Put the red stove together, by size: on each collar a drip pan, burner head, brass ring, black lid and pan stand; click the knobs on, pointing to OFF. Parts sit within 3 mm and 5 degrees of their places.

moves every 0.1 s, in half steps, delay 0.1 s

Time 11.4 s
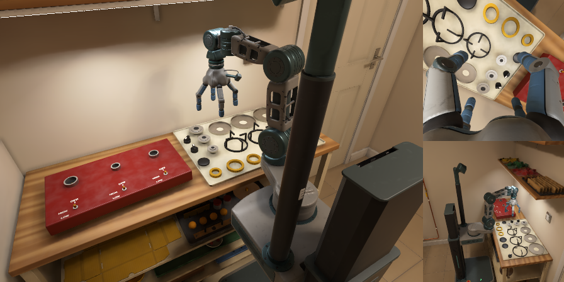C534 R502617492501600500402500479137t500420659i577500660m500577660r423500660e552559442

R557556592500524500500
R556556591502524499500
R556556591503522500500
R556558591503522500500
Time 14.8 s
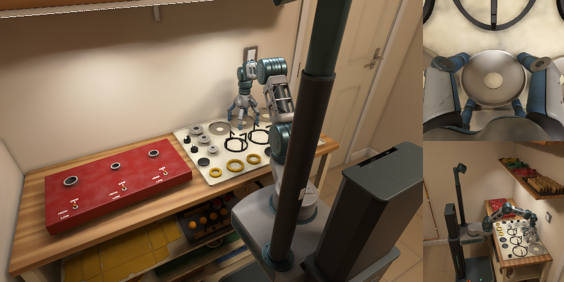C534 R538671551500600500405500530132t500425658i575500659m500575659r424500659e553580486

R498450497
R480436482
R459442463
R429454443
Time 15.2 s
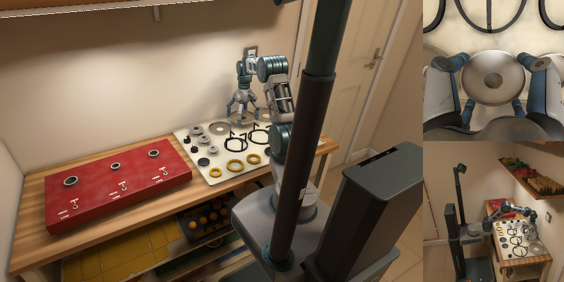C534 R535662549500600500405500530132t500425658i575500659m500575659r424500659e553577483

R411464428
R404470419
R402476415
R400480417
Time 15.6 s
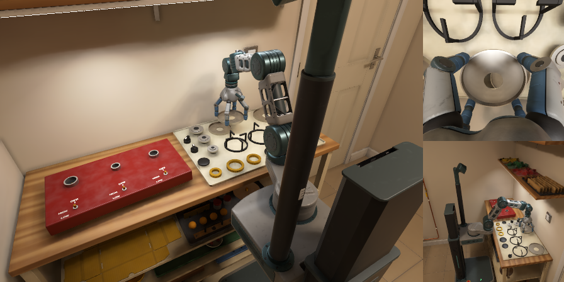C534 R517654534500600501405500530132t500425658i575500659m500575659r425500659e546570472

R400482417
R400484417498500501500e469488461
R400484417
R400486417
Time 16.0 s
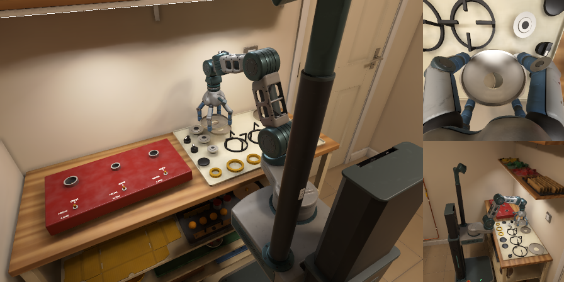C534 R496651516500600501405500531131t500425658i575500659m500575659r425500659e539566461

R399488415
R399490415i426501482r574501482
R401492418i426501482r574501482
R400494417i426501482r574501482
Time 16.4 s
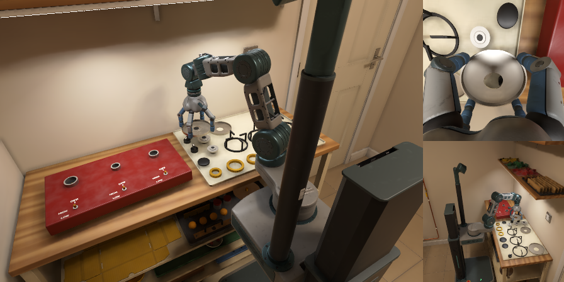C534 R475648499500600500405500531131t500425658i575500659m500575659r425500659e530565454

R400494417i426502482r574502482
R400496417i426502482r574502482
R401500418i426502482r574502482
R407504422i426502482r574502482
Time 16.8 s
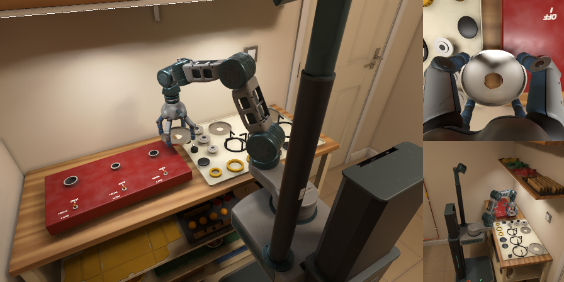C534 R457647483500600500405500531131t500425658i575500659m500575659r425500659e518566448

R416506428i426502482r574502482
R429510440i426502482r574502482
R444512454i426502482r574502482
R463516470i426502482r574502482
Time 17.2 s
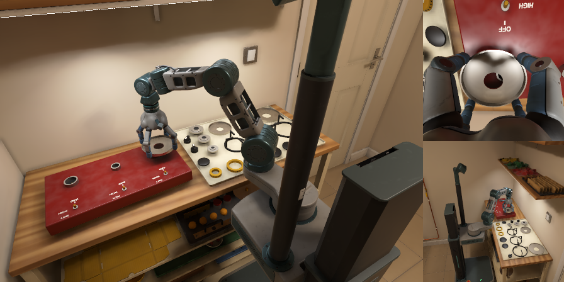C534 R439649468500600500405500531131t500425658i575500659m500575659r425500659e505569442

R480518482i426502482r574502482
R493512493i426502482r574502482
R496504498i426502482r574502482
Ri426502482r574502482
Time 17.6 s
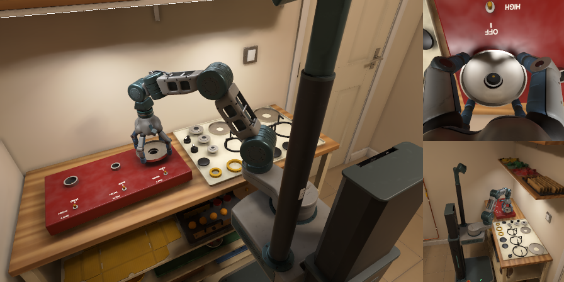C534 R433652463500600500405500531131t500425658i575500659m500575659r425500659e500571441

Ri426502482r574502482
Ri426502482r574502482
Ri426503482r574503482
Ri426503482r574503482
Ri426503482r574503482
Ri426503482r574503482
Ri426503482r574503482
Ri426503482r574503482
R502498499i426503482r574503482
R503498498i426503482r574503482
R503502498i426503482r574503482
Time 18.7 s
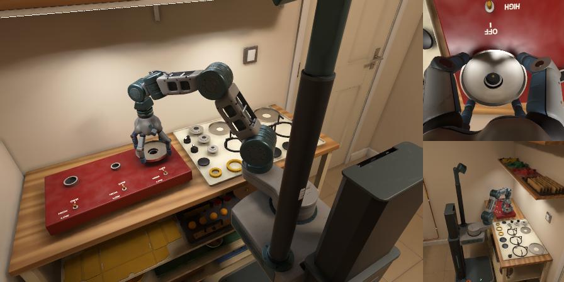C534 R433652463500600500405500531131t500425658i575500659m500575659r425500659e500571441

R502508499i426503482r574503482
R500510500i426503482r574503482
R501512502i426503482r574503482
R501512502i426503482r574503482
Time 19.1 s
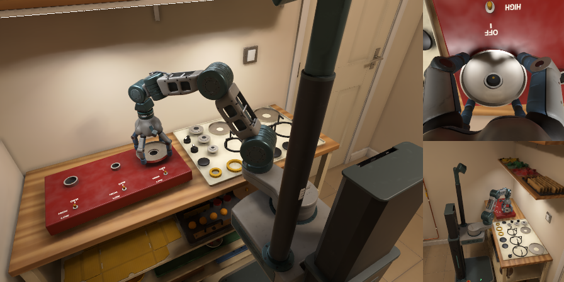C534 R433653463500600500405500531131t500425658i575500659m500575659r425500659e500571441

R500512500i426503482r574503482
R500510500i426503482m500426481r574503482
R500510500i426503482r574503482
R500510500i426504482r574504482
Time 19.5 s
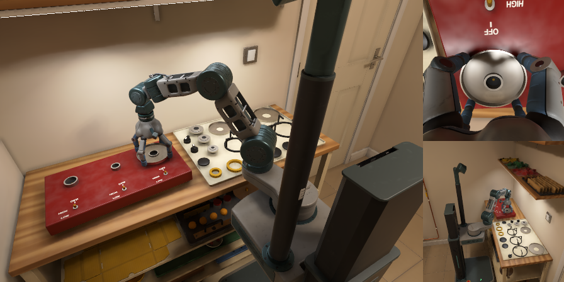C534 R433656463500600500405500531131t500425658i575500659m500575659r425500659e500572441

Ri426504482r574504482
R500500500i426504482r574504482
Ri427504482r574504482
Ri426504482r574504482
Ri426504482r574504482
Ri426504482r574504482
Ri426504482r574504482
Rt500539497i439503490m500438489r561503490
Rt500515501i476501501m500475501r524501501
Rt500499500i501500500m500501500r499500500
Rt500497500i503500500m500503500r497500500
Rt500496500i504500500m500505500r496500500
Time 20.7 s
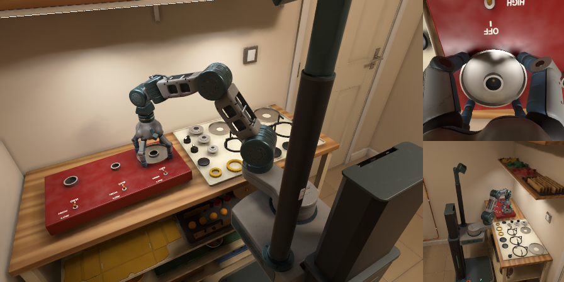C534 R433657463500600500405500531136t500422657i577500658m500577659r422500659e499572441

Rt500493500i507500500m500507500r493500500
Rt500493500i507500499m500508499r492500499
Rt500496500m500505499r495500499
hold
Rt500501500i500500499m500499499r501500499
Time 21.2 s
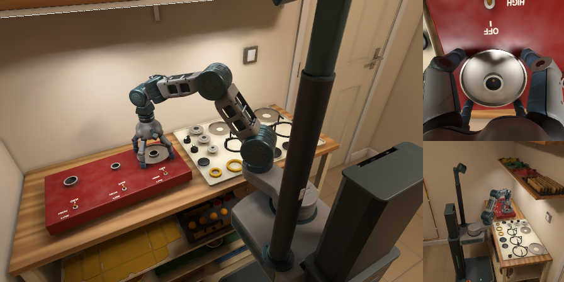C534 R433657463500600500405500531152t500414657i586500658m500586658r414500658e499572441

Ri499500500r501500500
Rm500499500
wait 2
R502488499
R503478500
R510472507
R520472518t500506500i494500500m500495500r505500500
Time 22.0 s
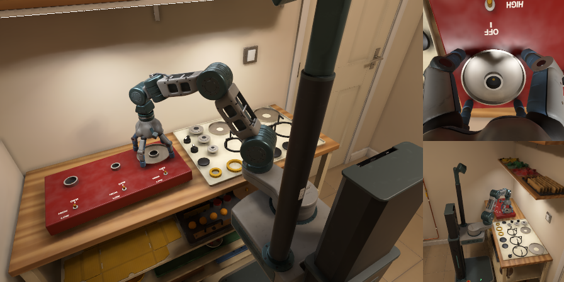C534 R434655463500600500405500531150t500415657i585500658m500585658r415500658e500571441

R532476527t500512500i488500500m500489500r511500500
R539480534t500512500m500489500r511500500
R544484537t500511500i489500500m500489500r511500500
R550488543t500512500i489500500m500489500r511500500
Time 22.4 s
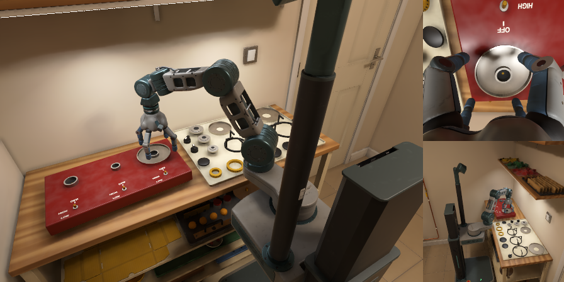C534 R438650467500600500405500531135t500424658i577500658m500578658r422500658e505569442

R553492543t500512500i489500500m500489500r511500500
R554494545t500512500i489500500m500489500r511500500
R554496545t500512500i489500500m500489500r511500500
R554498545t500512500i489500500m500489500r511500500
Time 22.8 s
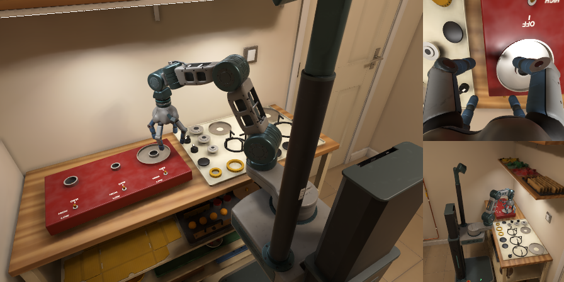C534 R450648477499600500405499531104t500440658i563500658m500564658r436500658e513567445

R554502545t500505500i488500500m500489500r511500500
R554504545t500505500i495500500m500495500r510500500
R552504544i495500500m500495500r505500500
R553506543t500505499i493500499m500493499r506500499
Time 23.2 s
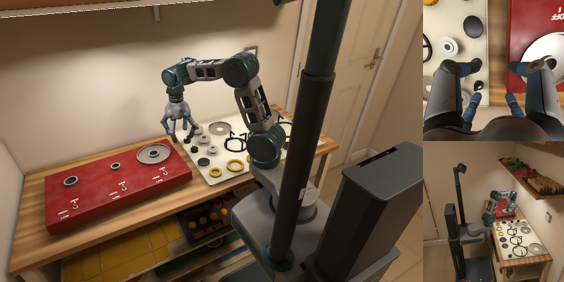C534 R461648487500600500405500531083t500450658i551500658m500552658r449500658e521565449

R552508544t500514496i477500494m500477494r521500494
R550508543t500499500i499500500m500498500r501500500
R547510538t500496501
R542512534
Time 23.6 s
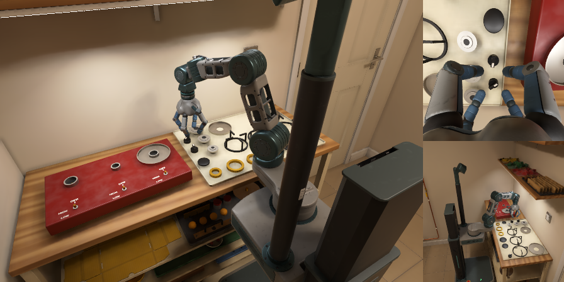C534 R472649496500600500405500530059t500460656i537500655m500538655r462500655e527565452

R538514532
R533514528
R529514523
R524516520
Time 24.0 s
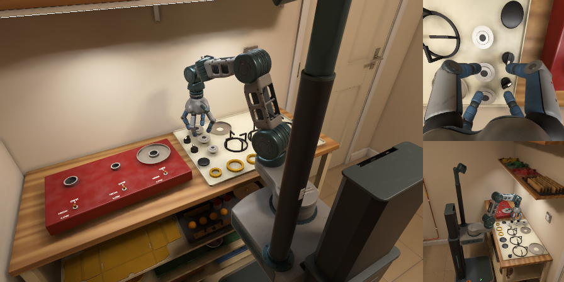C534 R480652502500600500405500531075t500453657i547500658m500547658r453500658e530565455

R518518514
R511518509
R506514505
R505510504
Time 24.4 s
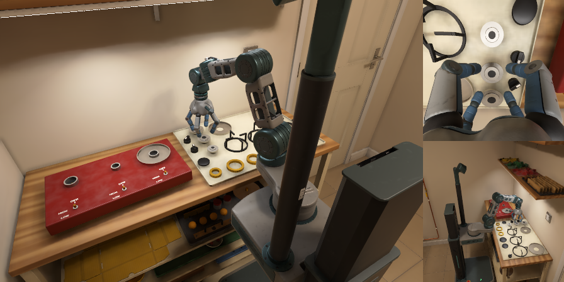C534 R484655505500600500405500531075t500453657i547500658m500547658r453500658e532565457

R502506503
hold
hold
hold
R499518498
